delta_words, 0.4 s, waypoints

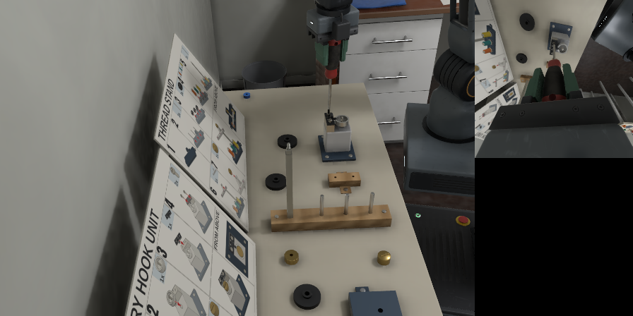R 161 558 1014, -1 100 -1, 94 1 34, 32. Base. Camera 807, -5 63 77, 100 8 0

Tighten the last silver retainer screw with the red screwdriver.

R right 1 up 15 near 10 ccw 8 close 10 B500500500
